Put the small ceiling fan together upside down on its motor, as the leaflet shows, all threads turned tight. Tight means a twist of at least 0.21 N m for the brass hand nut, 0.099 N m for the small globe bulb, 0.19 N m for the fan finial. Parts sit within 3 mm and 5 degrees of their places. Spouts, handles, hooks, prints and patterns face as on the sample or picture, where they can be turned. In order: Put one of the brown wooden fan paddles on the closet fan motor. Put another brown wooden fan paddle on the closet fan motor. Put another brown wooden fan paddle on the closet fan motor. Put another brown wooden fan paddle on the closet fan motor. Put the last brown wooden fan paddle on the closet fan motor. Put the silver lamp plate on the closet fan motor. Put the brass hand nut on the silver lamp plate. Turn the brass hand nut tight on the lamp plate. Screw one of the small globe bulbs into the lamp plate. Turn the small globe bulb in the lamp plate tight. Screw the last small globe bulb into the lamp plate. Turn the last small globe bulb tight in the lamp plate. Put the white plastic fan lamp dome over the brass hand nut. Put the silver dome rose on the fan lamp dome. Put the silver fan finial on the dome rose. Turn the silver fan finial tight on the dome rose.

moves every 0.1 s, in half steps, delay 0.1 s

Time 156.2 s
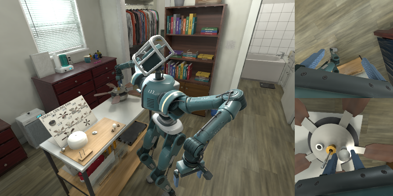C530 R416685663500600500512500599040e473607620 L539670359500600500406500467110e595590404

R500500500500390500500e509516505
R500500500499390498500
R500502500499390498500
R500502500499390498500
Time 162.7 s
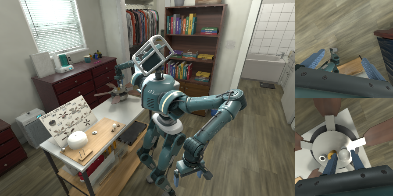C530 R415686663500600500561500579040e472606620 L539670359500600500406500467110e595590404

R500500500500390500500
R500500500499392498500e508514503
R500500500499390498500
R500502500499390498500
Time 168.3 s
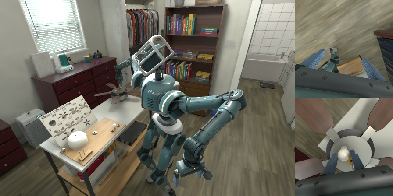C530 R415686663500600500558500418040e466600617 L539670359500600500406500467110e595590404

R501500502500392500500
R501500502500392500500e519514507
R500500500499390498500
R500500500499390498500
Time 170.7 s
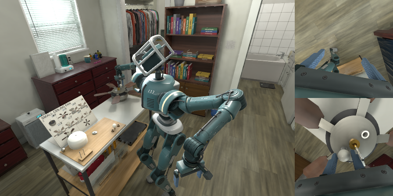C530 R416686663500600500411500455040e476614622 L539670359500600500406500467110e595590404

hold
R500500500500548500490
R500500500500590500500
R500500500501592502500
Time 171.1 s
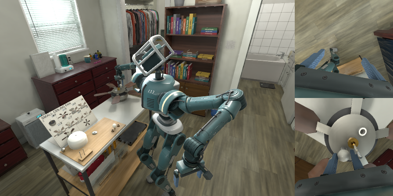C530 R416686663500600500403500478033e476614622 L539670359500600500406500467110e595590404

R499500498501574502500
R497500499500550500500e502504499
R497500499500532500500
R500500500501524502500
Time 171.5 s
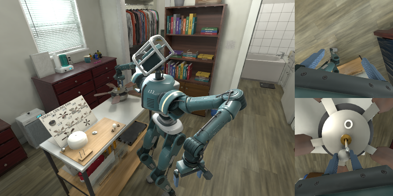C530 R416686663500600500404501526032e475613622 L539670359500600500406500467110e595590404

R500500500501522502500
R497500499500522500500
R497500499500526500500
R497500499501542502500
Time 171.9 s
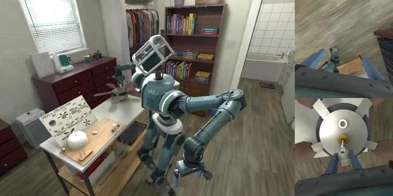C530 R416686663501600500410501543032e475612621 L539670359500600500406500467110e595590404

R499500498501560502500
R498500501501568502500
R497500499501568502500
R497500499501568502500
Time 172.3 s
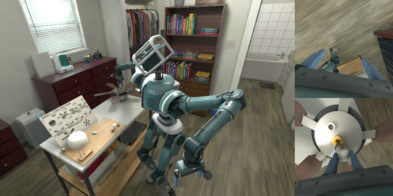C530 R416686663501600499438501578032e474611621 L539670359500600500406500467110e595590404

R497500499503566501500
R498500501503550501500
R500500500500474500500
hold
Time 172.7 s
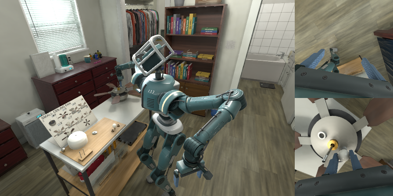C530 R416686663501600499470501595032e473609621 L539670359500600500406500467110e595590404

hold
hold
hold
R500500500500518500500
R500500500500536500500
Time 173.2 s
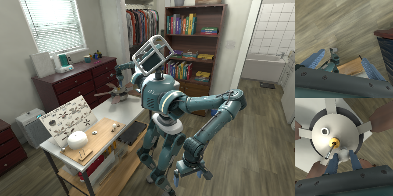C530 R416686663501600500455501589032e473609621 L539670359500600500406500467110e595590404

R500500500500526500500
R499500498500510500500
hold
hold
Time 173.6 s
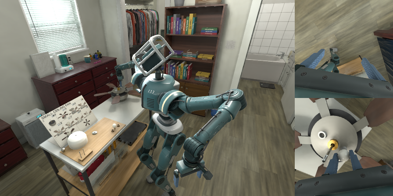C530 R416686663501600499471501596032e473609621 L539670359500600500406500467110e595590404

R500500500500510500500
R500500500500520500500
R500500500500516500500
hold
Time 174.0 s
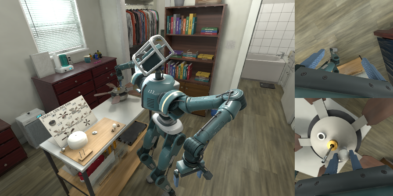C530 R416686663501600499479501598032e473609621 L539670359500600500406500467110e595590404

hold
R500500500500512500500
R500500500500520500500
R500500500500516500500
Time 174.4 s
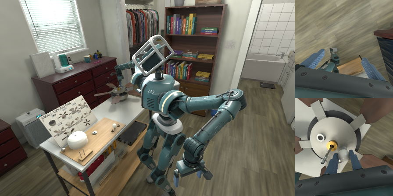C530 R416686663501600499484501599032e472608621 L539670359500600500406500467110e595590404

hold
hold
R500500500500500500508
hold
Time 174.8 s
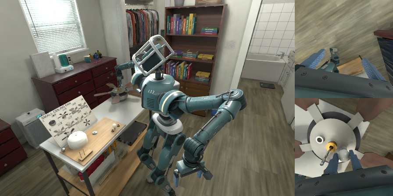C530 R416687663501600499491501600032e472608620 L539670359500600500406500467110e595590404

hold
hold
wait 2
R500478500e507498501
R500452500e514486498
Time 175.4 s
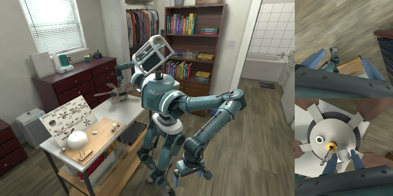C530 R416687663501600499491501600040e472608620 L539670359500600500406500467110e595590404

R500426500e515476495
R501412493e517470494
R501420469500494500500
R502440439500486500500
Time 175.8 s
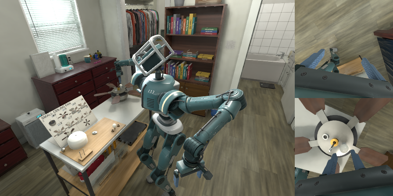C530 R416672662501600499491501600040e476604620 L539670359500600500406500467110e595590404

R502474417500482500500
R502506402500480500500
R502524397498478501500
R503526399498478501500e527494496
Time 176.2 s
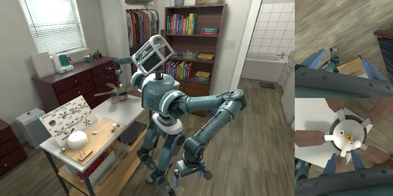C530 R416665645501600500478500598040e484596618 L539670359500600500406500467110e595590404

R502528397498478501500e519498498
R502528397498478501500e510496497
R503528399498478501500e504496498
R502530397500478500500e494500501
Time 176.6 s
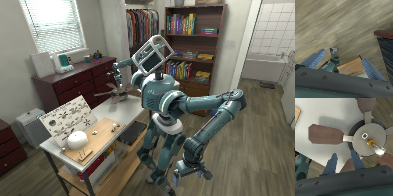C530 R417671623500600500462500593040e489594617 L539670359500600500406500467110e595590404

R503530399500480500500
R503528399498480501500
R502528397498478501500
R502528397498478501500
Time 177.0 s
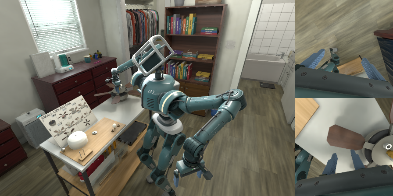C530 R418677600500600500448500585040e486594617 L539670359500600500406500467110e595590404

R503528399500478500500
R503528399500478500500e439530507
R503528399497478499500
R501528400498480501500
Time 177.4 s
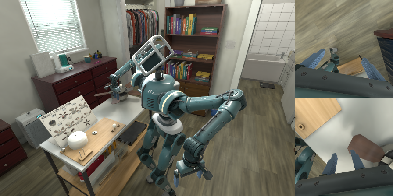C530 R419683577500600500434500575040e474598618 L539670359500600500406500467110e595590404

R502528397500480500500
R503528394500478500500
R502528397498478501500
R504528398498478501500
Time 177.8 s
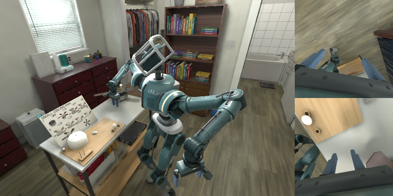C530 R420689555500600500422500563040e455610616 L539670359500600500406500467110e595590404

R504528398500480500500
R502528397500480500500
R502528397500478500500
R504526403500478500500
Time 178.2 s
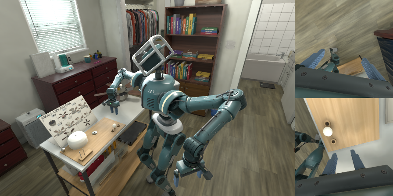C530 R421696532500600500413500550040e435631606 L539670359500600500406500467110e595590404

R505520422500484500500
R503514445498488501500e469532448
R502508472
hold
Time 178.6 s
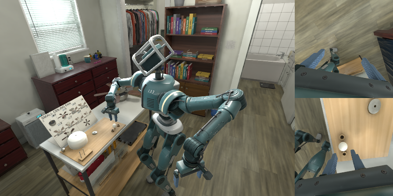C530 R421700515500600500408500538040e423645590 L539670359500600500406500467110e595590404

R500500500
hold
R500504500500500500512
R499524503
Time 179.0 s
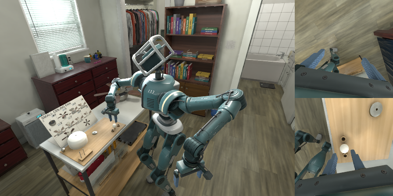C530 R421700514500600500407500537042e423645590 L539670359500600500406500467110e595590404

R499546503
R499556503
R498552501
R498532501
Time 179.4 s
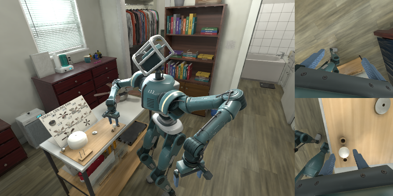C530 R421710515500600500407500538052e424648590 L539670359500600500406500467110e595590404

R500510500
hold
R502500499502500499500
R500500500
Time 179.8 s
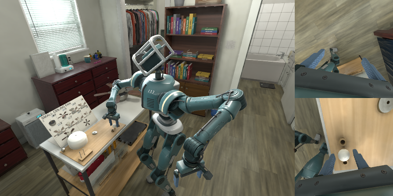C530 R421713515500600500407500538052e424649589 L539670359500600500406500467110e595590404

hold
R500500500500500500477
hold
hold
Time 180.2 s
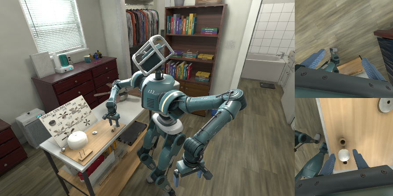C530 R421713515500600500407500538047e424649589 L539670359500600500406500467110e595590404

hold
hold
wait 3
R500476500
R500452504
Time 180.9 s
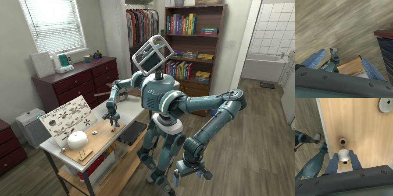C530 R421713515500600500407500537032e424649589 L539670359500600500406500467110e595590404

R495432522500496500500
R493424545500490500500
R491436573500482500500
R489454594500478500500
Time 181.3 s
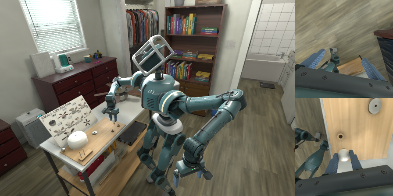C530 R420699520500600500406500534032e426641595 L539670359500600500406500467110e595590404

R487464604500476500500
R486466604502474499500
R486466604502474499500
R486466606502476499500
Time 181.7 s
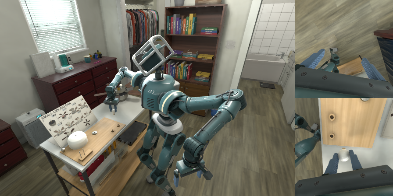C530 R418690541500600500401500517032e442622611 L539670359500600500406500467110e595590404

R488466605502476499500e594430530
R487466604502474499500
R486466604499474498500
R486468606501474497500
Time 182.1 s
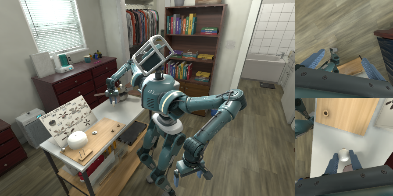C530 R415683564500600500400500498032e462606618 L539670359500600500406500467110e595590404

R488466605502476499500
R488466605502476499500e555486503
R487466604502474499500
R487468604500474500500
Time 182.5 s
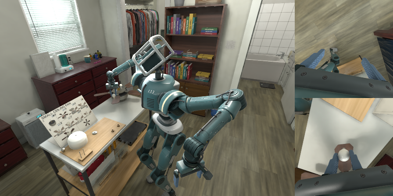C530 R412675587500600500402500480032e476599619 L539670359500600500406500467110e595590404

R487466604500474500500
R489466603502474499500
R489468603502474499500
R487468604502474499500e497512504
